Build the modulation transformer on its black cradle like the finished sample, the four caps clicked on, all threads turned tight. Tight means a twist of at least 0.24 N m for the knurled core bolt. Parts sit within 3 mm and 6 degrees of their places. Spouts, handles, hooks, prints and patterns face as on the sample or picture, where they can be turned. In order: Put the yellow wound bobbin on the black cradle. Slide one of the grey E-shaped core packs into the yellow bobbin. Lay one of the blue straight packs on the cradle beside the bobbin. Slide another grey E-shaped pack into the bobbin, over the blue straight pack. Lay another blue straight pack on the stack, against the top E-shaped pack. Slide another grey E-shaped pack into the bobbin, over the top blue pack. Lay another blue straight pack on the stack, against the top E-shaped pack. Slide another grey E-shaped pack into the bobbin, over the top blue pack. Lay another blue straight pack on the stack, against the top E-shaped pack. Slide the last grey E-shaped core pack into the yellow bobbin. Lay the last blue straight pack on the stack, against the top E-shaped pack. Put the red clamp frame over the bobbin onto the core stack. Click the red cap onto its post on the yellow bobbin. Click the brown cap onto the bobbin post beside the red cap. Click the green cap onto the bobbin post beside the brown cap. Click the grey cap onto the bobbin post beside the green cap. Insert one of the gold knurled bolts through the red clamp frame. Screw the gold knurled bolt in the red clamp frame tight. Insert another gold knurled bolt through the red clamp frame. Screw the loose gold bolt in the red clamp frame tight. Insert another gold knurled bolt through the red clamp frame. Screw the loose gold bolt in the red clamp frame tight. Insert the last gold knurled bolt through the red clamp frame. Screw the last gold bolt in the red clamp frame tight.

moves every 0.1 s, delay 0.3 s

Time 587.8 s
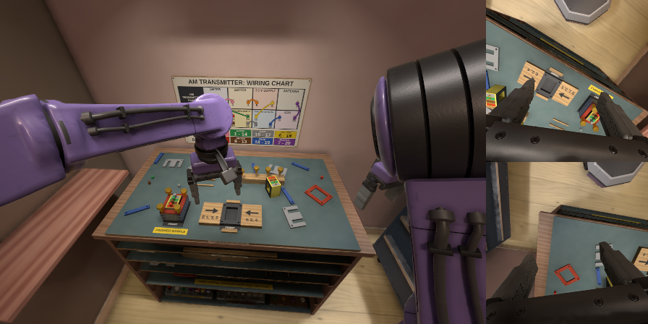C539 R591607338500600500404500472094e538516284 L483597335500600500404500472094e441523264 E484539

hold
L498496499
L495490497
L484488490
L469493481
L454502473
L445511468
L442517465e456488469
L441521465
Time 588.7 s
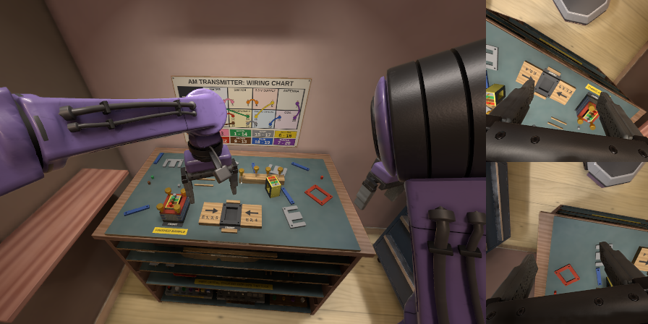C539 R591607338500600500404500472094e537516284 L481594334500600500404500472094e438521261 E484539

L441522464
L441522465
L441521464
L441521464e461502467
L441521464e461505466
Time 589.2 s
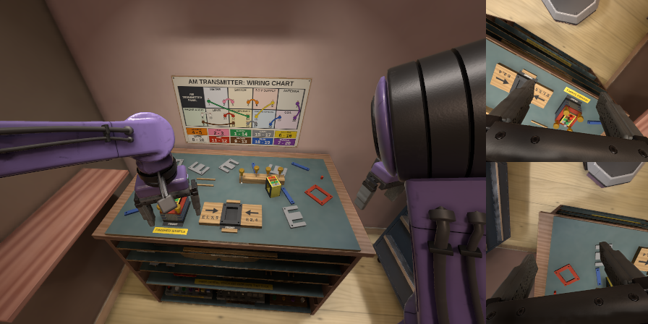C539 R591607338500600500404500472094e538516284 L457600320500600501404501472094e422515249 E484539

L441522465e462508466
L441522465e465511464
L441522465e467513463
L443520466e455526461
L447519468e436550459
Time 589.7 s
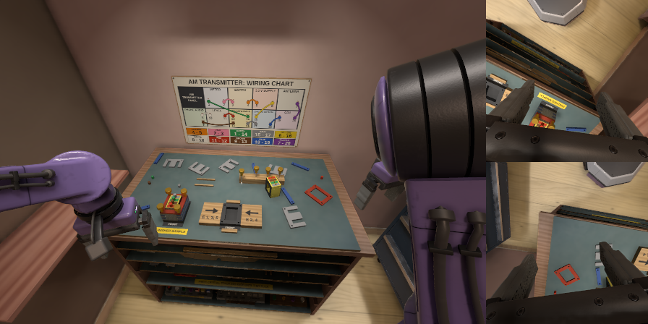C539 R591607339500600500404500472094e538516284 L433609306501600501404501472094e406516235 E484539

L450518470e420582456
L451518472e420613455
L451518474
L457516479
L466512483
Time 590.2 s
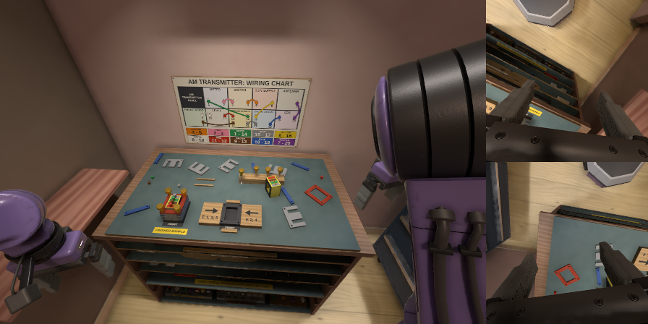C539 R591607339500600500404500472094e537516284 L412616292501600500404501472094e385530219 E484539

L478507490
hold
L494501498
R500500500
hold
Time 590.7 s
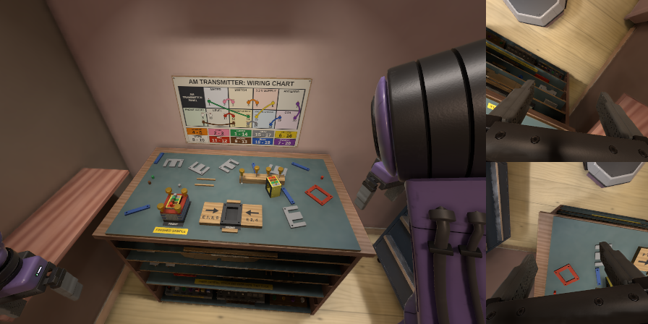C539 R591607339500600500404500472094e538516284 L397622284501600501404501472094e368575205 E484539

hold
hold
R498502501498499500500
R493507504496497500500e501502506
R487513507492494499500e503505511
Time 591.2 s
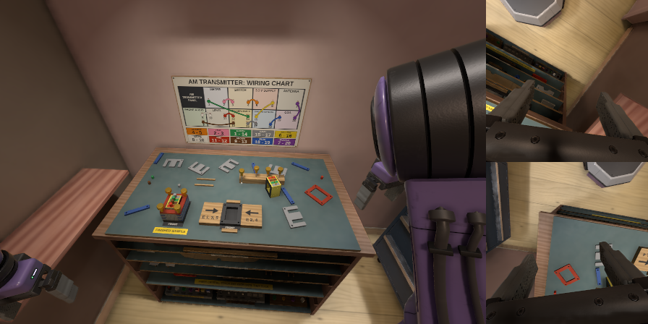C539 R591607338500600500404500472094e538516284 L395622284500600500404500472094e367577205 E484539

R480519511489491498500e505507516
R472526515486488497500e506510521
R464531518483485497500e507514525
R457536520482483497500e509518529
R450539522482481496500e511521532
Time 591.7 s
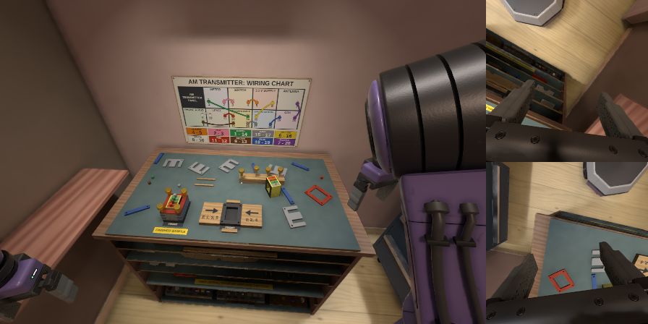C539 R587611341502600491406498466094e538518287 L395623284500600500404500472094e367577205 E484539

R443540525484480496500e512524534
R435540527487479496500e513527535
R429538530491480497500e514531535
R425534532495482499500e515534533
R423527536500485500500e516536532
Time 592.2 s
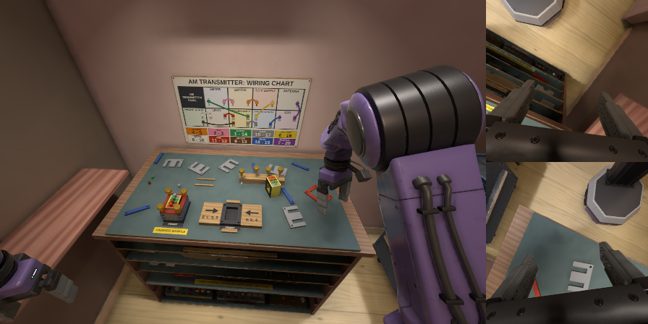C539 R568625349512594469417492445094e542525298 L395622284500600500404500472094e367577205 E484539

R424519539505489502500e518537530
R428510543510494504500e519537527
R437501546513500506500e520537524
R449493550515507507500e520537521
R464486552516513508500e521535518
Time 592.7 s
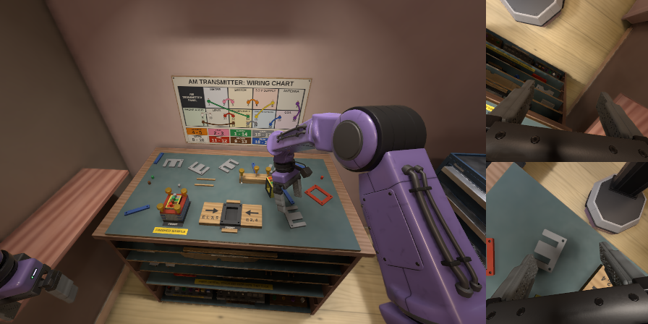C539 R542637361521592467430491429094e547538312 L395622283500600500404500472094e367577205 E484539

R479483553516518508500e521534515
R495482552515521507500e521531511
R508482548513523506500e520529509
R519484544511524505500e518525506
R525487537509524504500e517522505
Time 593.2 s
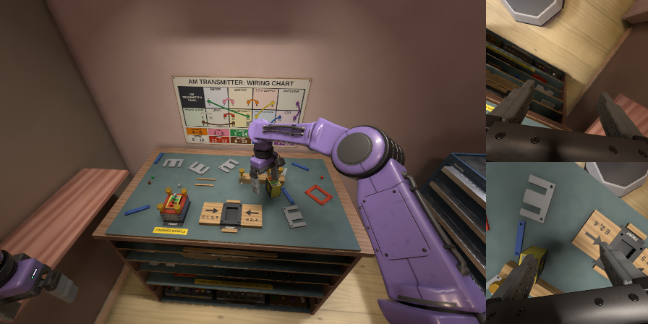C539 R521634382510598486423498436094e555553320 L395622283500600500404500472094e367577205 E484539

R527491531507522503500e513519503
R525494523505518502500e511514501
R520496516504513502500e509509501
R514498510503508501500
hold
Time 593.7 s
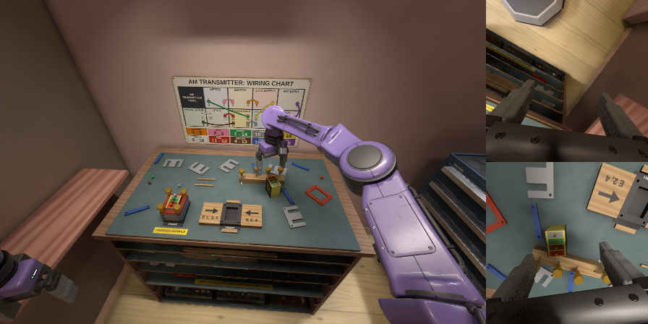C539 R529628398501600497407500463094e561564323 L395623283500600500404500472094e367577205 E484539

hold
hold
hold
R500503500
R500508500500500500488
R500521499
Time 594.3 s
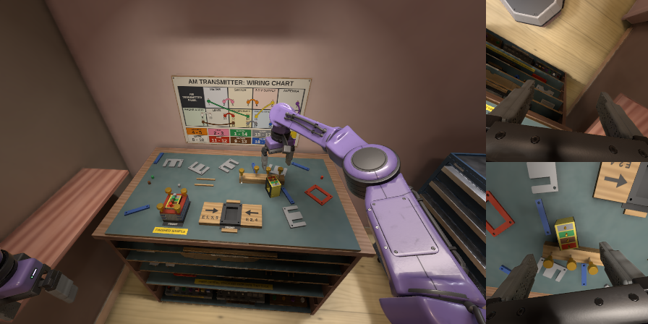C539 R533627402500600500404500472094e564566323 L395622283500600500404500472094e367577205 E484539

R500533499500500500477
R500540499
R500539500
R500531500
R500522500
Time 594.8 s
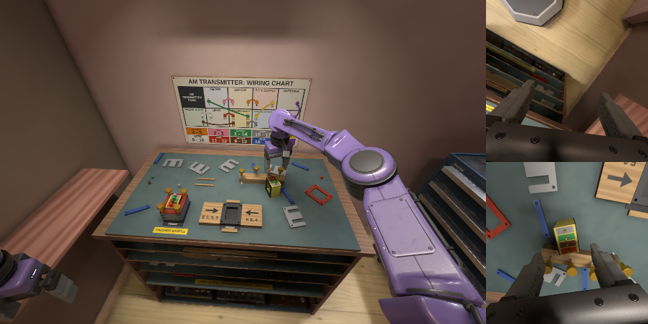C539 R533632402500600500404500472069e564567324 L395622284500600500404500472094e367577205 E484539

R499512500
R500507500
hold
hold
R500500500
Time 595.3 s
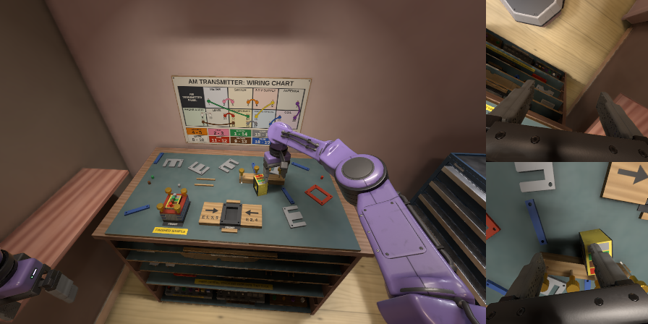C539 R533645401500600500404500472069e563573324 L395622283500600500404500472094e367577205 E484539

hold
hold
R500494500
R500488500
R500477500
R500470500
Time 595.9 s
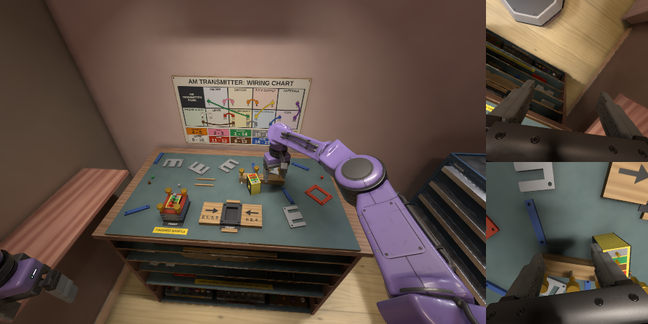C539 R533645401500600500404500472069e562573325 L395622283500600500404500472094e367577205 E484539

R500468500e503489499
R500472499
R500481499
hold
hold
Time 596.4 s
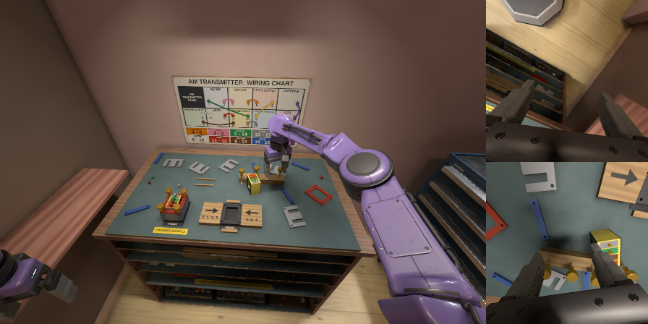C539 R533636402500600500404500472069e563569324 L395622284500600500404500472094e367577205 E484539

hold
hold
B500500504
B500500517
R500500500 B500500535
R498499500 L499500498 B500500554
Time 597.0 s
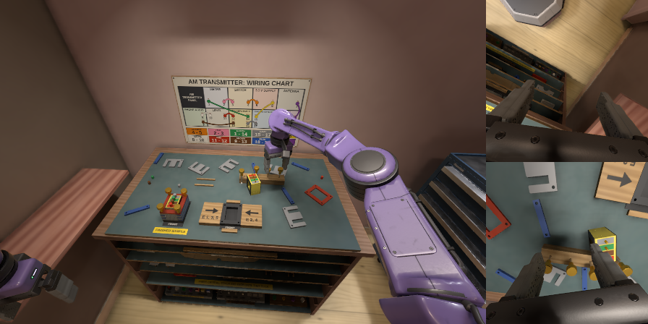C539 R533632401500600500404500472069e564568324 L395622283500600500404500472094e367577205 E484539

R496499500 B500500565
B500500571
L499500499 B500500569
R500500500 B500500561
B500500548
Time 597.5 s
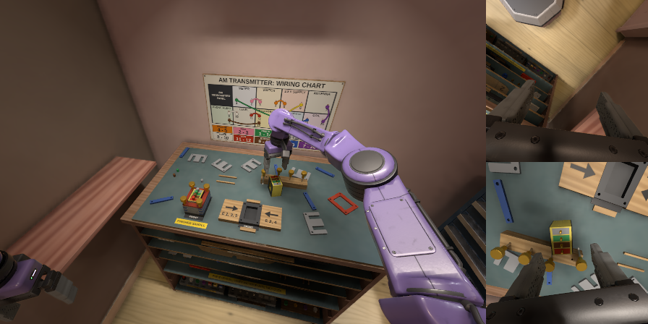C539 R533632401500600500404500472069e566568322 L395622283500600500404500472094e367578208 E484539

R502500500 B500500531
L501500501 B502500513
R504500500 L502500502 B509500501
L502500502 B523500497
B538500498
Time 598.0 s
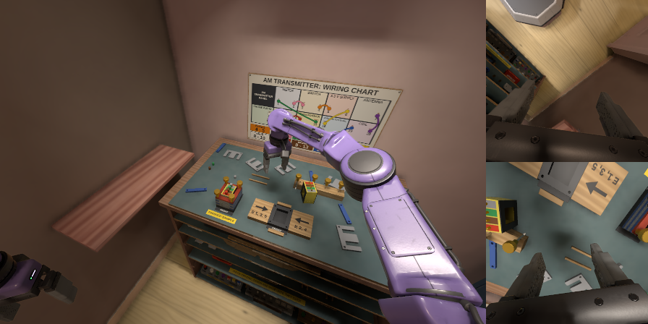C539 R533632402500600500404501472069e564568324 L395623283500600500404500472094e368579205 E484539

B551500499
B559500500
R498502502499500500500 B565500500
B566500500
B564500500
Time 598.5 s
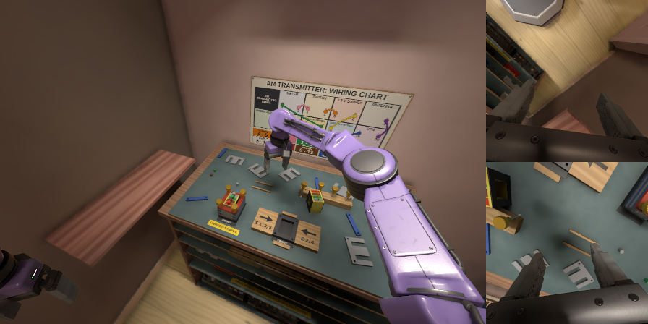C539 R533632402500600501404500472069e565568321 L395622284500600500404500472094e368577202 E484539

B558500500
B548500500
B535500499
B521500499
B508500498
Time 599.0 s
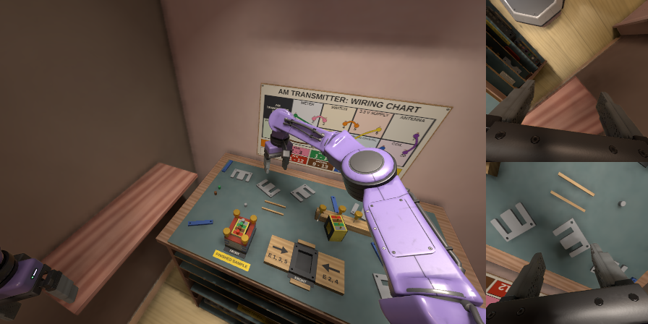C539 R533633401500600500404500472069e564568321 L396623283500600500404500472094e368577202 E484539

B500500493
B498500484
B500500473
R502501502 L501500502 B500500463
R502502502 L501500503 B500500454
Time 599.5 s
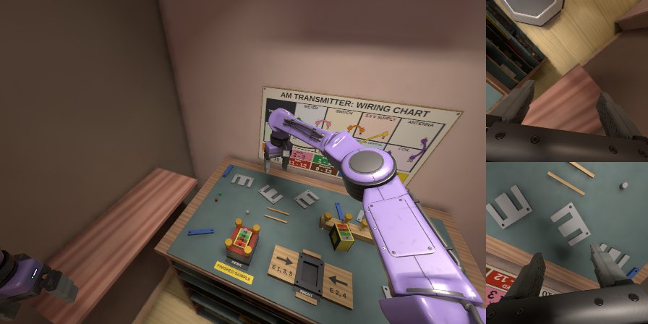C539 R533632401500600500404500472069e563568325 L395623284500600500404500472094e368577205 E484539

R503501500 B500500445
B501500438
R502499499 L501499500 B500500431
B500500426
B500500420
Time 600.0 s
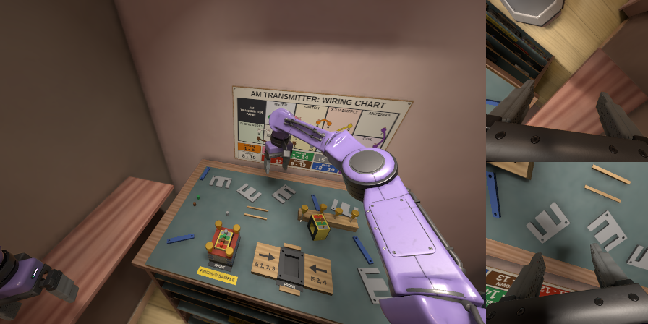C539 R533632401500600500404500472069e561568325 L396623284500600500404500472094e368576202 E484539

L501500500 B500500416
R501500499 B500500413
B500500412
R501500499 B500500411
B500500411
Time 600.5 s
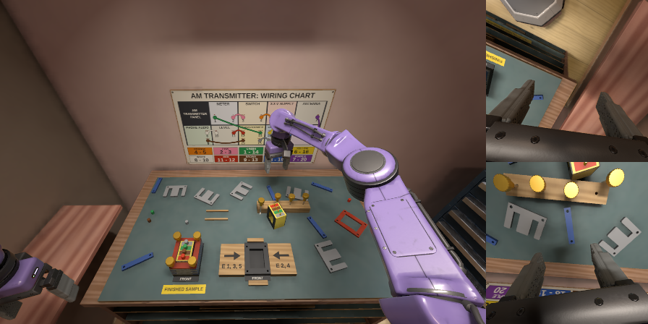C539 R534632401500600500404500472069e564568324 L396623284500600500404500472094e368575205 E484539

B500500413
B500500416
B500500419
B500500424
B500500430
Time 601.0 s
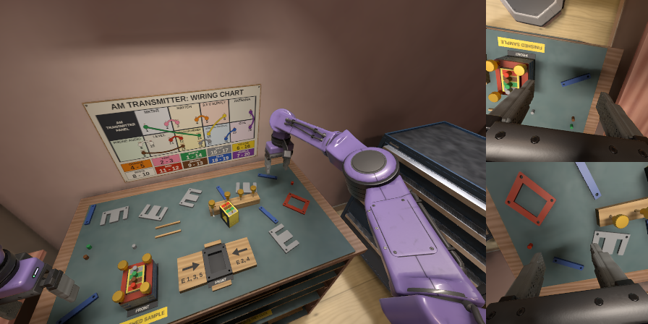C539 R534633401500600500404500472069e561568325 L396623284500600500404500472094e368575201 E484539

R499499500 B500500437
B500500445
B500500453
L499500499 B500500462
R499500500 B500500471
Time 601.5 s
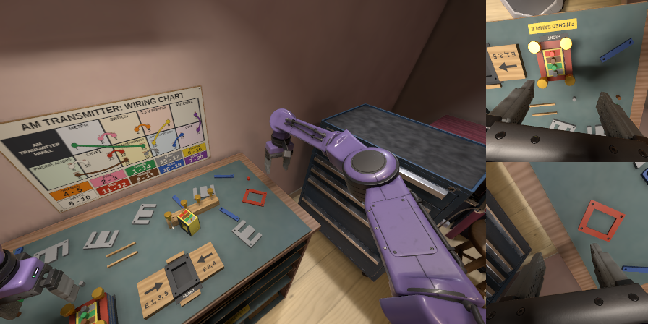C539 R534632401500600500404500472069e562568325 L396623284500600500404500472094e368575202 E484539

R498500500 B500500481
B500500491
L499500499
hold
R499500500
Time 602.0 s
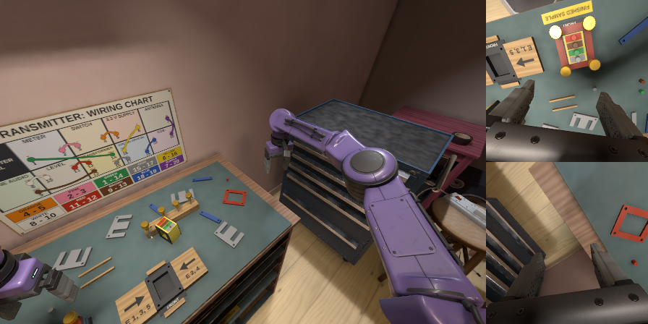C539 R533632401500600500404500472069e563568324 L395622284500600500404500472094e367576204 E484539

hold
R500500500
hold
hold
L502493503
R500500500 L505489509500502500500e501470509
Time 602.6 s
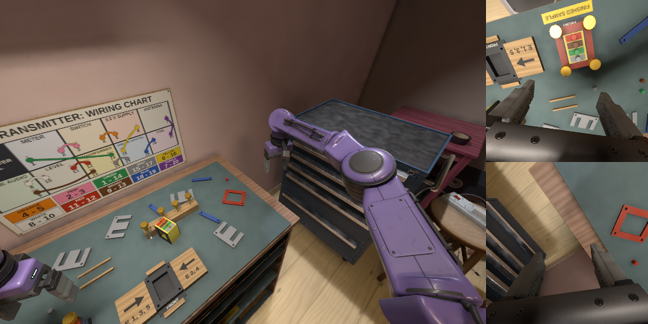C539 R533632401500600500404500472069e563568324 L395623284500600500404500472094e367577205 E484539

L512491523500516500500e503451525
L522500539500533500489e505446544
L530512552500550500500e509450563
L535521559500560500500e512462572
L536526561501566499500e516477575
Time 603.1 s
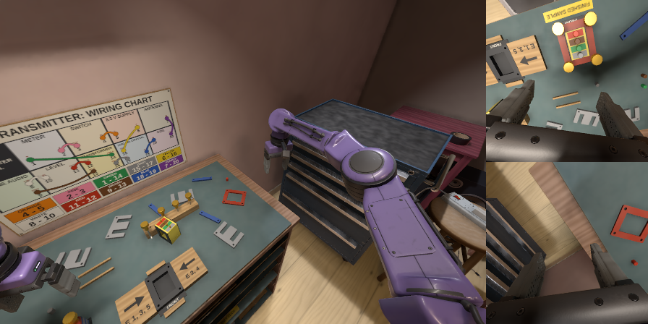C539 R533632402500600500404500472069e564568324 L397620287500600500402500479094e368569207 E484539

L536528561501568499492e518491574
L536528561501568499500e520503572
L535528561501568499500e523512569
L535527561501568499500e525519565
L535527561501568499494e528525561
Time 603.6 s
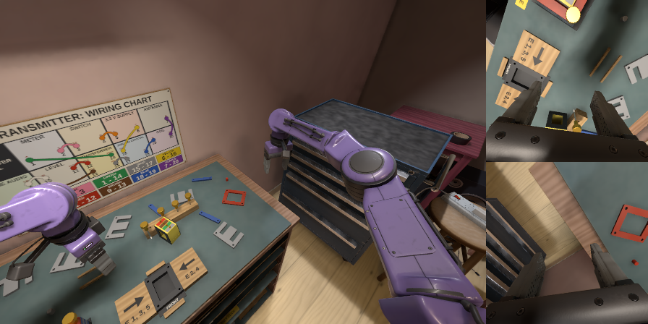C539 R533632401500600500404500472069e563568324 L410628310499600499418500557075e373554234 E484539

L534527560501568499500e532529558
L533527557501565499500e534531552
L528523550501557499500e532529542
L523518541501546499500e529526534
L515512528502532500500e520519522
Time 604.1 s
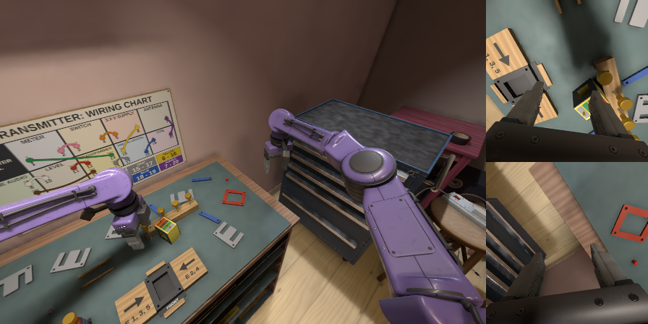C539 R533633401500600500404500472069e563568324 L424639334500600499497501600069e383561261 E484539

L509508517502520500500
hold
L500501504501504500500
hold
hold
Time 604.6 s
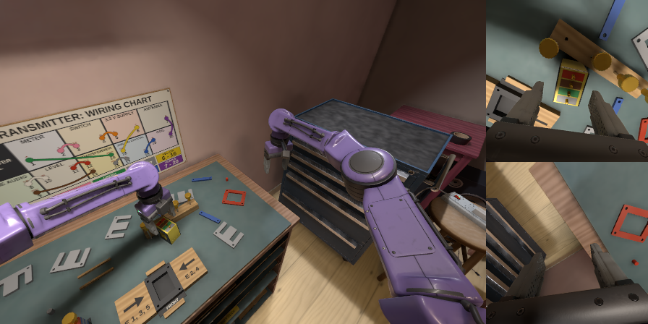C539 R533633401500600500404500472069e563568324 L432645347500600499547501589069e394570274 E484539

L500500500
hold
L500504499
L499511500
L499519500
L500524501
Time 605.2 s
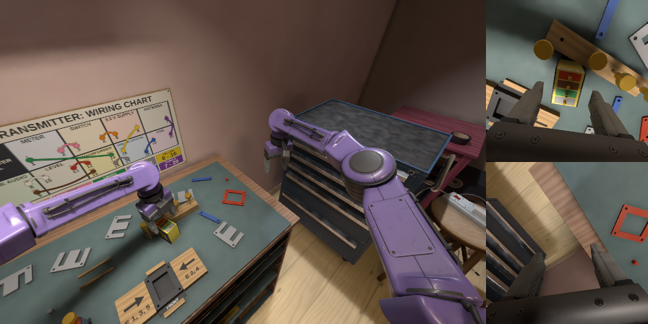C539 R533632401500600500404500472069e563568324 L432645348500600500550500587069e395571275 E484539

L500524501
L500519500
L500512500
L500506499
hold
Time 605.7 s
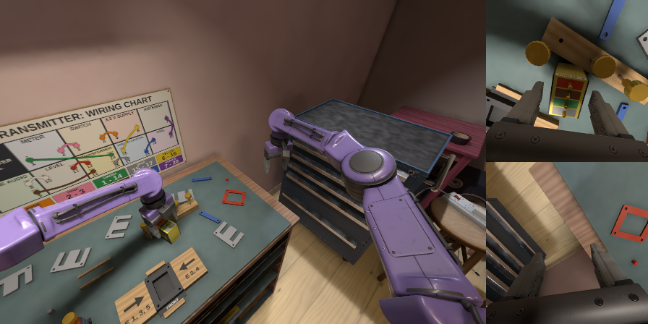C539 R533632401500600500404500472069e563568324 L432652348500600500550500587069e396573276 E484539

hold
L500500500500500500460
L500500500500500500460
L500500500500500500460
L500500500500500500490
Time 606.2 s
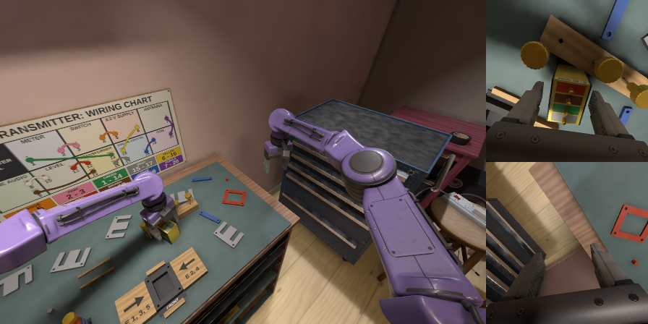C539 R533632401500600500404500472069e563568324 L432655348500600500550500587064e396575276 E484539

L500500500500500500490
L500500500500500500490
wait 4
L500492499
L501483496500498500500
L502475488500490500500e491485492
L504471479501479500500e487480488
L506474472500462500500e486477485
L507480470500447500500e489473485
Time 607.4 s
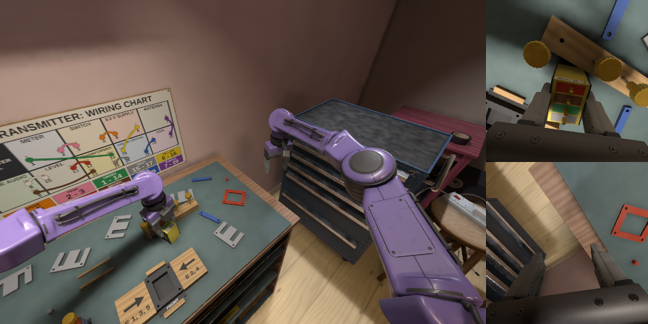C539 R533633401500600500404500472069e564568323 L432653347500600500549500587046e396574275 E484539

L507488469500437500500e492472486
L506493469500432500500e495471487
L506496469500430500500e497473488
L506497468499430500500e499472488
L506498468499430500500e501473489
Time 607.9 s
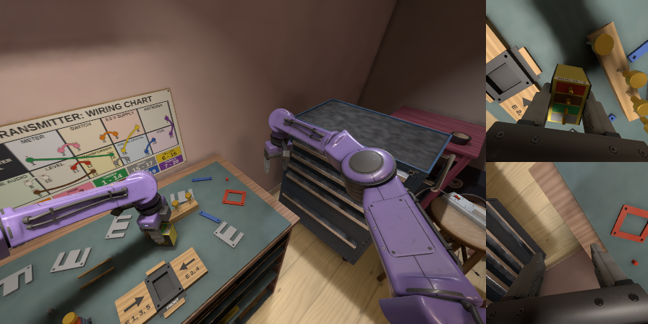C539 R533632401500600500404500472069e564568324 L434646337500600500491500600046e391565270 E484539

L507498468499430500500e503473490
L506499469500430500500
L507498469500430500500
L506499469500430500500e510469490
L506499469500430500500e513470491
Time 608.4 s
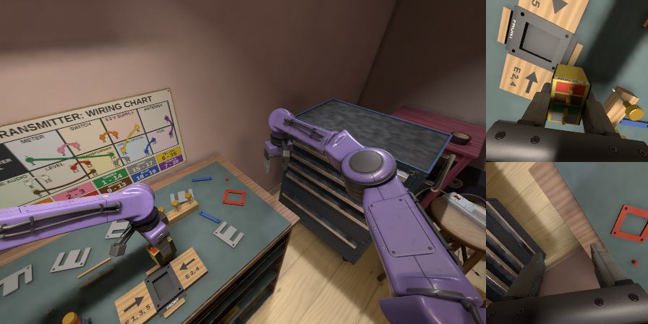C539 R533632401500600500404500472069e564568324 L436646326500600500419500558046e390554266 E484539

L506500468500434500500e514471491
L506502469500440500500e516472492
L505504472500458500500
L504505478
L503505486
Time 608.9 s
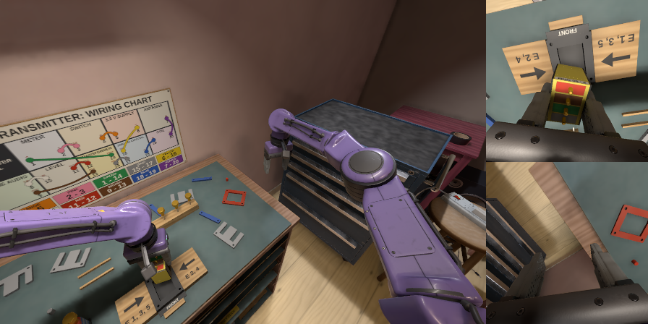C539 R533633401500600500404500472069e563568324 L439647312500600500409500459046e394542262 E484539

L501503493
hold
hold
hold
L501498499
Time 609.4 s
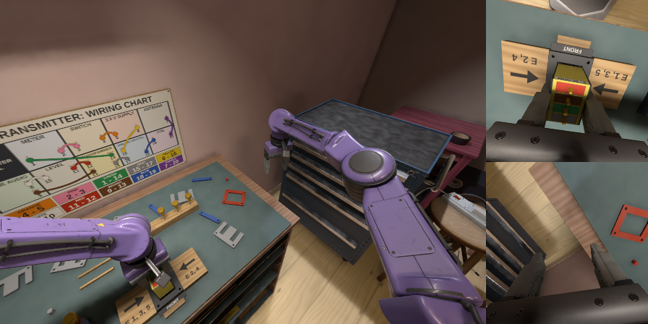C539 R533633401500600500404500472069e563568324 L440649305500600500424500435046e398537261 E484539

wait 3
L501500500
L501502500
L501504500
L500505500
L500507500
L500508499
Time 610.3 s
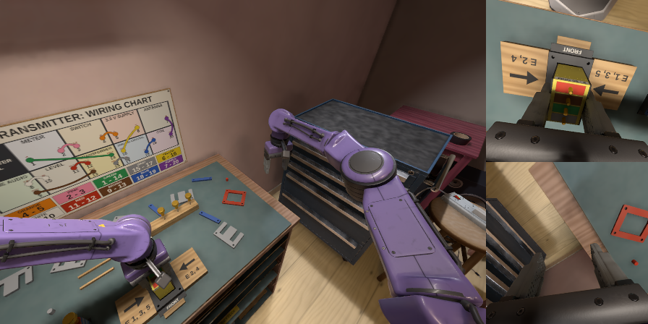C539 R533633401500600500404500472069e564568324 L440650305500600500424500435046e398537261 E484539

L500508499
L500507499
hold
hold
hold
